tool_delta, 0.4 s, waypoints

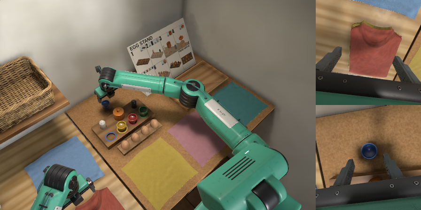R -264 956 804, -24 94 24, 72 0 70, 61. L -280 901 268, 0 100 -1, 72 0 69, 110. Base. Camera 1070, 1 79 62, 100 -1 0

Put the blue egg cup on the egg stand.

R502500536500501500500 L500500500 B500500500
